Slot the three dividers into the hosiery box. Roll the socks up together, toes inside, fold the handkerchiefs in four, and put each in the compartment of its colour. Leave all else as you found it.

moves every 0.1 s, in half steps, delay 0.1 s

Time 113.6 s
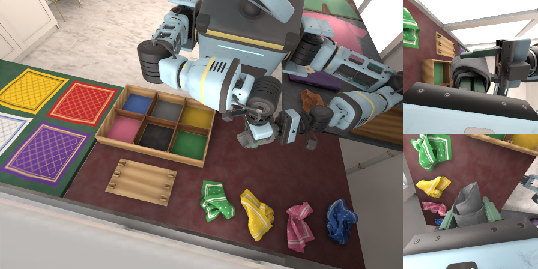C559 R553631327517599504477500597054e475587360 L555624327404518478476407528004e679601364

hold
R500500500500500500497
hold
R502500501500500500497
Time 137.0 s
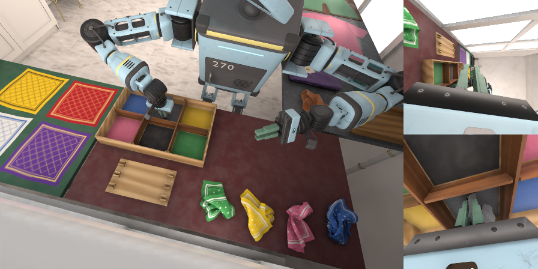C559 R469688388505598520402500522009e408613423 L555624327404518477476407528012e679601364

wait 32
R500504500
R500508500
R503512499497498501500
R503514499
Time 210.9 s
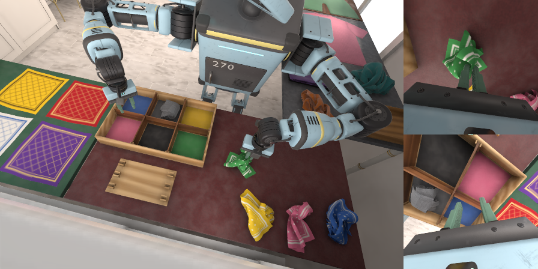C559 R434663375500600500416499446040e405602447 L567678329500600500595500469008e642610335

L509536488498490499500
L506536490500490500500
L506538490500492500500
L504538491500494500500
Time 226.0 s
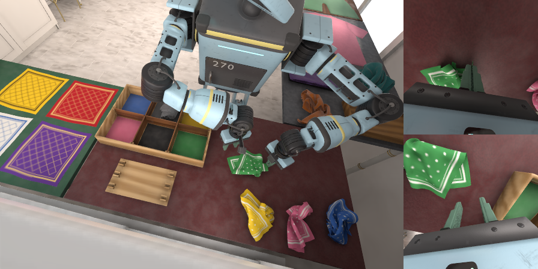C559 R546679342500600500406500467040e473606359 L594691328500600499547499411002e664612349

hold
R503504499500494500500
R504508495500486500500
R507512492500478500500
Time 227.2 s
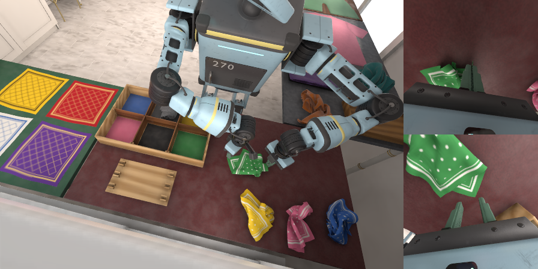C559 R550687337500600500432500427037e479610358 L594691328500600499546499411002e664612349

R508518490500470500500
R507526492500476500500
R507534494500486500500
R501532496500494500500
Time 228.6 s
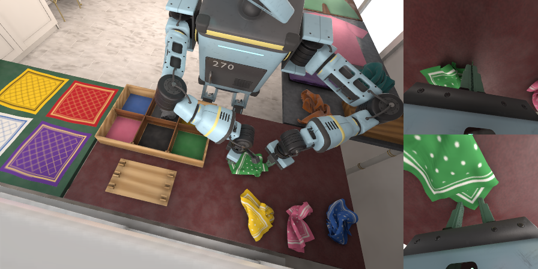C559 R552697335500600500449500414034e483617359 L594691328500600499546499411002e664612349

R500506500
R500506500
R500506500
R500504500500500500494
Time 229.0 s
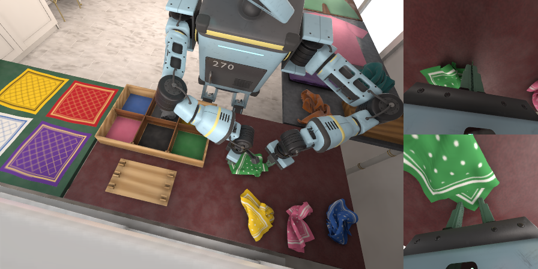C559 R552698335500600500449500414034e483617359 L594691328500600499546499411002e664612349

R500506500
hold
hold
R499504502500500500493
hold
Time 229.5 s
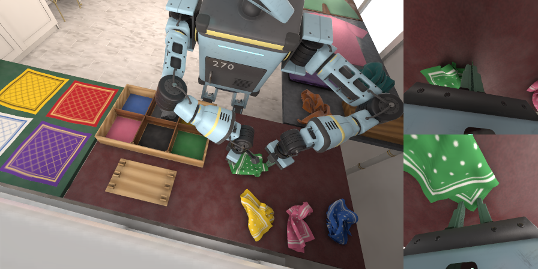C559 R552698335500600500449500414029e483618359 L594691328500600499546499411002e664612349

hold
hold
R499506502501500498495
hold
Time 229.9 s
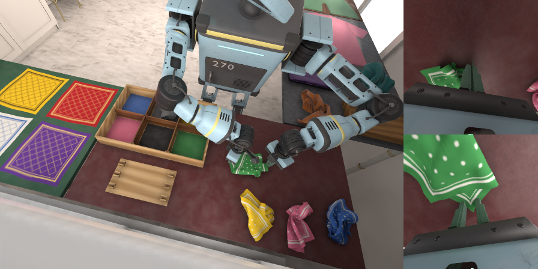C559 R552698334500600499449499414017e483617359 L594691328500600499546499411002e664612349

R499504502502500501493
R501504503502500501500
R501506503500500500497
hold
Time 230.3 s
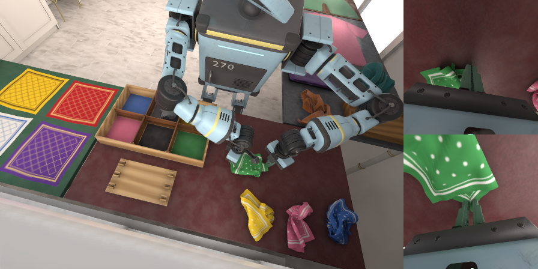C559 R552698335500600500449500414005e483618359 L594691328500600499546499411002e664612349

R500504500503500499495
hold
R500506500500500500500
hold
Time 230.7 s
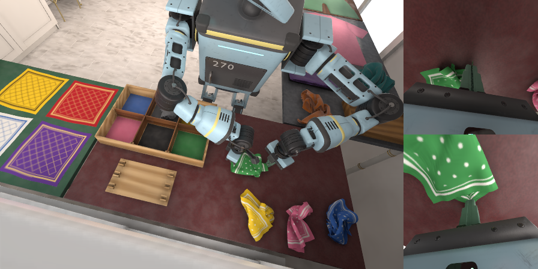C559 R552698335500600500449500414000e483618359 L594691328500600499546499411002e664612349

hold
R500504500
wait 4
R500492500 L497486497500496500500
R497478501 L493470495502490501500
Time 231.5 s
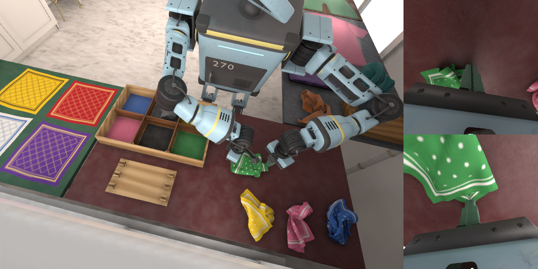C559 R552698335500600500449500414000e483618359 L594691328500600499547499412002e664612349

R496460500499500497500 L489454496502486501500
R493452502498500495510 L487442495502484501500
R489456502495500492509 L484436496500480500500
R489464502492500488509 L484436498500478500500
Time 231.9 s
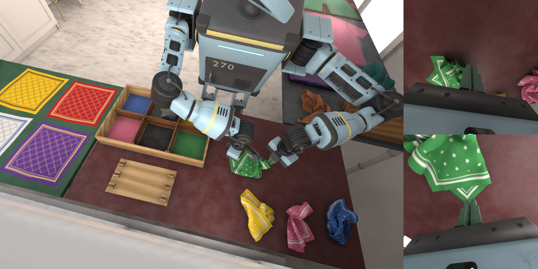C559 R551689335503600499449500414010e479614358 L592680327500600500556500417002e664609348

R489468502491500486500 L483436500500480500500e490472492
R488470504492500486506 L481436499502480501500e489466489
R487468501492500486500e456480509 L481436499502480501500
R484468502492500486505 L483438500501478498500
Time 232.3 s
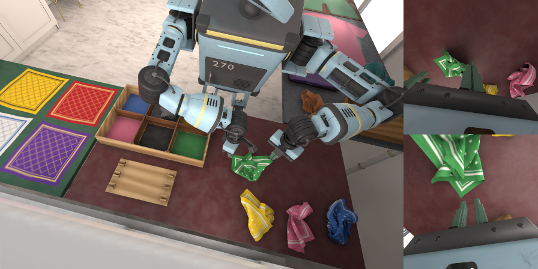C559 R548682336513599492449500414019e470610360 L588666327500600500568500427002e662603346

R484466502490500488500 L484434498500480500500
R486470503490500488505 L483438500500480500500
R487466501492500486500 L484436498500480500500
R487466499492500486503 L483436500500480500500
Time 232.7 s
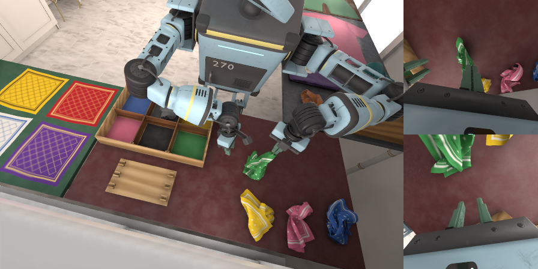C559 R545675336523596485449499414029e460607362 L584652327500600500579500438002e659597345

R490468498489500483500 L483438500502478501500
R494468498487500478500 L485440501502478501500
R495470496485498473500 L484442502500478500500
R495470496483498472503 L484440502500478500500e484466496
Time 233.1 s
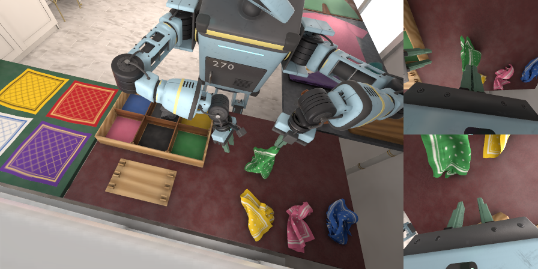C559 R543668336537590478449499414032e450606367 L581638327500600500588500452002e656591343

R498468495484498470500 L486442503500478500500e484464498
R500468496484498470500 L486442503500478500500e485466499
R498468493483498472500 L486442503500478500500
R498470495485496473503 L486442503501478498500
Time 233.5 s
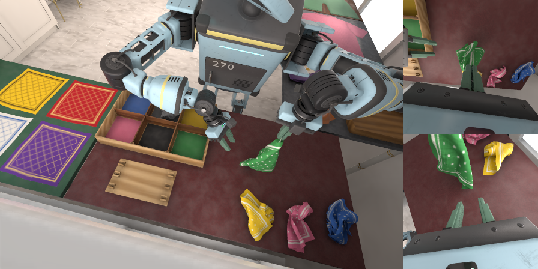C559 R543661335556576468451500413035e439611374 L578625327500600500594500467002e653584342

R498466493484496470500e466518534 L484440502500478500500
R498468495484498470500 L484442502500478500500
R495466496484498470500 L486442503500478500500
R497468497485498473503 L486446503502478501500
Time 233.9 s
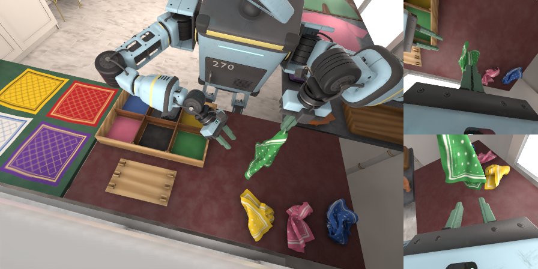C559 R543654334572558462453500412038e432615381 L574612328500600500599500483002e648577342

R498474495487500478500 L489454502500482500500
R499482497491500484500 L493468502500488500500
R498490499495498490500 L497482501
L498494499500498500500
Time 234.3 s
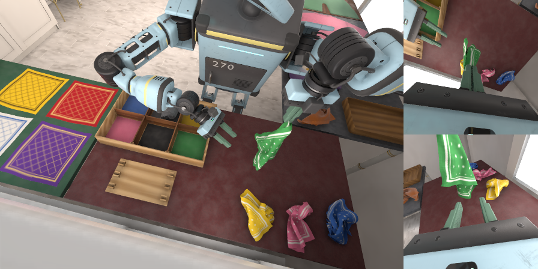C559 R542648334580543458454500411041e427621387 L572603329500600500600500495002e645572342

R501500498500500500500
hold
hold
hold
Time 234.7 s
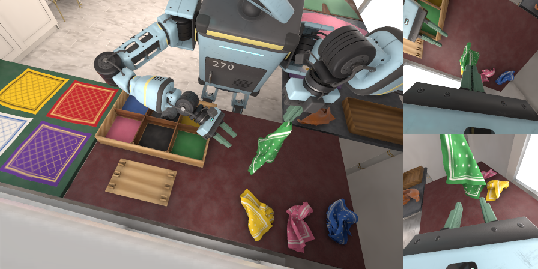C559 R543648333581542458454500411041e427621387 L572603328500600500600500495002e644571342

hold
hold
hold
hold
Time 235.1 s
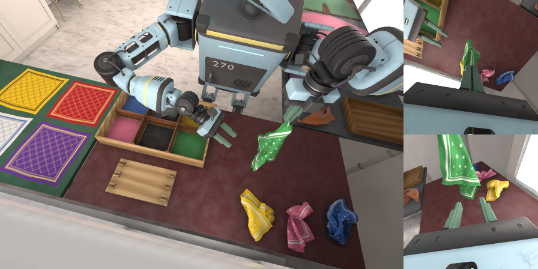C559 R543648333581542458454500411041e427621387 L572603328500600500600500495002e644571342

hold
hold
hold
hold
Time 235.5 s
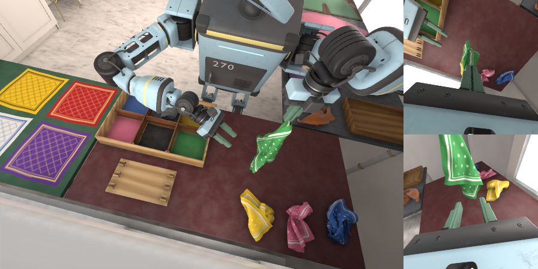C559 R543648333581542458454500411041e427621387 L572603328500600500600500495002e644571342

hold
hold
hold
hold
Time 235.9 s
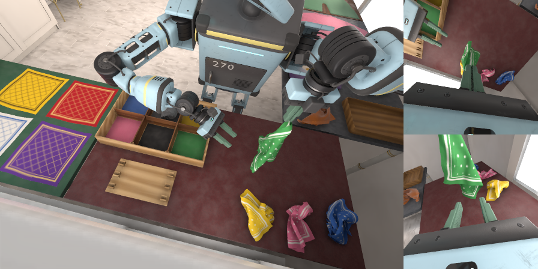C559 R543648333581542458454500411041e427621387 L572603328500600500600500495002e644571342

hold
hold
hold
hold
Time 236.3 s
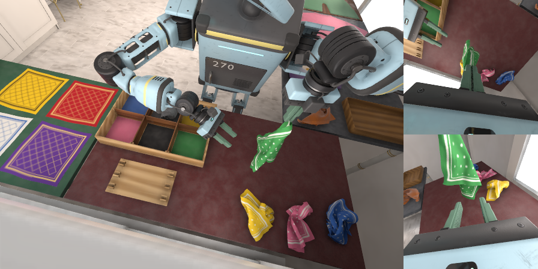C559 R543648333581542458454500411041e427621387 L572603328500600500600500495002e644571342

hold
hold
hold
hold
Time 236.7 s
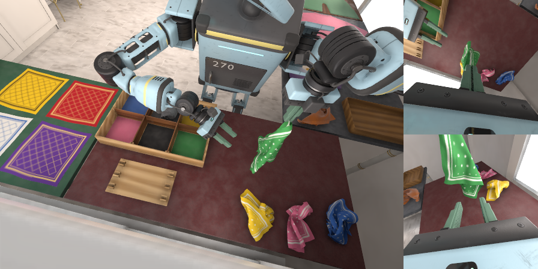C559 R543648333581542458454500411041e427621387 L572603328500600500600500495002e644571342

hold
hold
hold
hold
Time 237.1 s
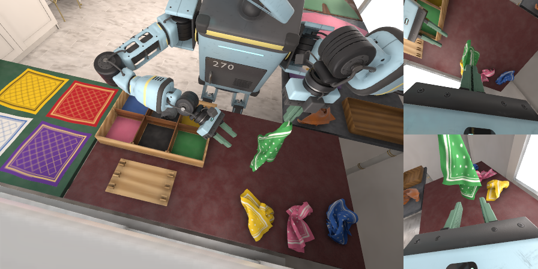C559 R543648333581542458454500411041e427621387 L572603328500600500600500495002e644571342

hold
R502498501 L500500500500494500500
R504498501500502500500 L500500500500486500500
R506496500 L500500500500480500500e504490506
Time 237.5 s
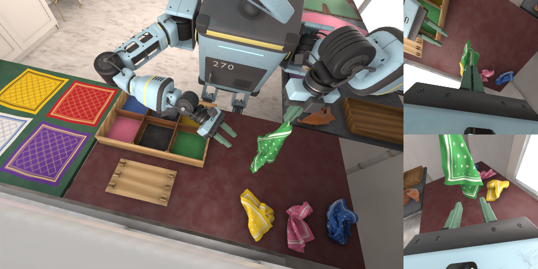C559 R543648333580542458454500411041e427621387 L572603328500600500600500498002e644571342

R508494501500502500500 L500500500500476500500
R508494501500502500500 L502500501500474500500
R507496503500502500503 L502502501500474500500
R508494501500504500500 L500500500500474500500
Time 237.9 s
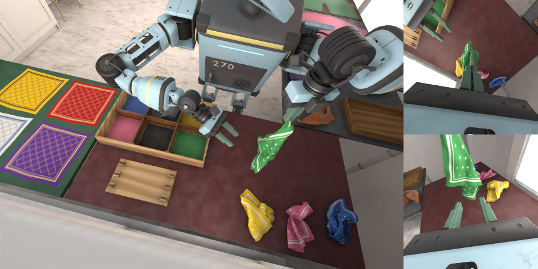C559 R544647334580542457452500412042e428622387 L572603329500600500599500516002e644570343

R508494501 L498500499500474500500
R508496501500502500500 L500500500500474500500
R508494501500502500500 L500498500500472500500
R508494501500502500500 L500500500500472500500
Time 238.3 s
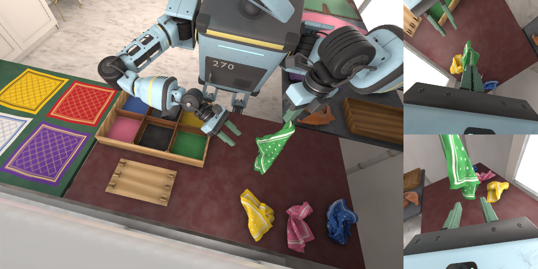C559 R546646334579542455450500413044e430624386 L572603328500600500593500536002e645569344

R508494501500504500500 L500500500500474500500
R508496501 L500500500502474501500
R508494501500502500503 L500500500500474500500e503488508
R508494501500502500500 L500500500500474500500
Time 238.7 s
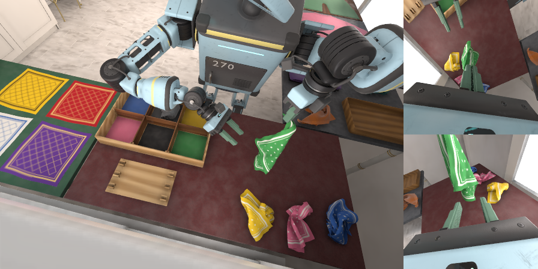C559 R548644334578542453448500414047e432626384 L572603328500600500583500556002e645567345

R508494501500502500500 L500498500500474500500
R508496501500502500500 L500500500500474500500
R508496501500504500500 L500500500500474500500
R508496501 L500500500500472500500
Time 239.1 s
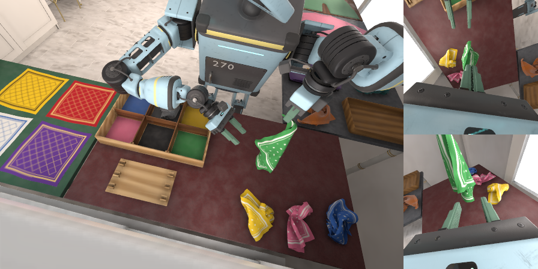C559 R550643334577542452447500415047e433626383 L572603328500600500572500570002e645566345

R508494501498502499500 L500500500500474500500
R508494501500502500500 L500500500500474500500
R508494501500502500503 L500500500500474500500
R508494501500502500500 L500500500499474502500
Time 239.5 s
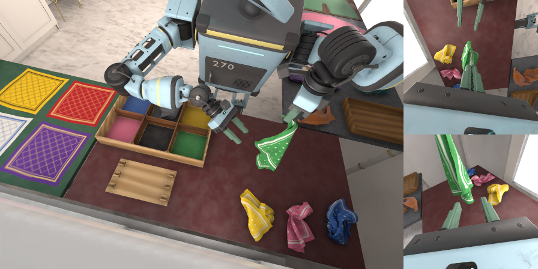C559 R552642335576542451445500416047e435628382 L572603329500600500556500583002e645565346

R507496503500504500500 L500500500500474500500
R507494503 L500500500500472500500
R508494501500502500500 L500500500500474500500
R506496500 L500500500500480500500
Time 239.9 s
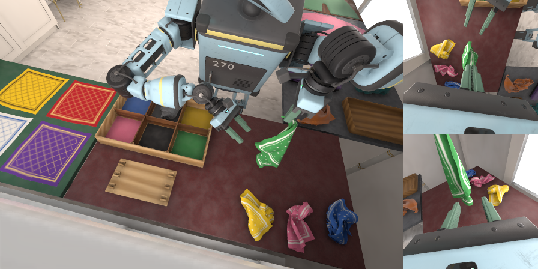C559 R553641335575542449444500417050e437629381 L572603329500600500538500592002e645564346

R504498500500502500500 L501500498500484500500
hold
L500500500
Le500494504
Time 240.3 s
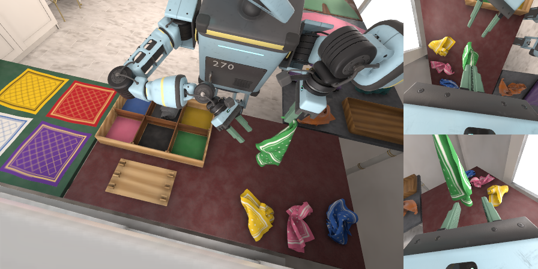C559 R554640335574542448443500418050e438629380 L572603328500600500530500595002e645564347

hold
hold
hold
hold
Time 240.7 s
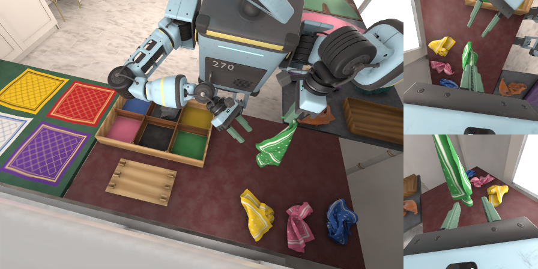C559 R554640335574542448443500418050e438630380 L572603328500600500530500595002e645563347

hold
hold
hold
hold
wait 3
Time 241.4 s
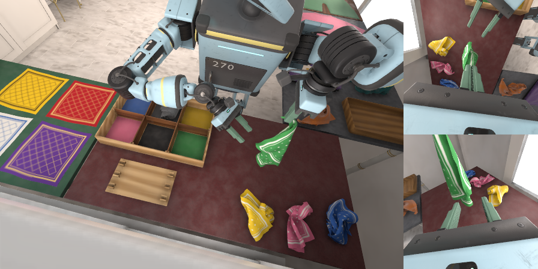C559 R554640335574542448443500418050e438630380 L572603328500600500530500595002e645563347

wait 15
R505502498
R513504494500500500496
R520508488
R523510485500500500496
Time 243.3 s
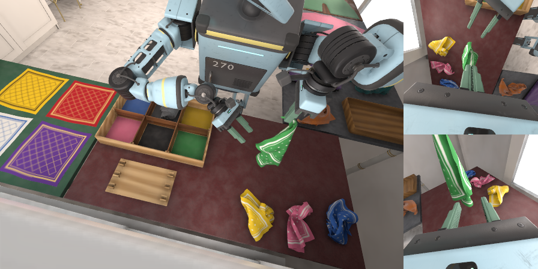C559 R556641334574542448443500418046e441631378 L572603328500600500530500595002e645563347

R525510486
R525510486
R525512484
R525512484e525502486
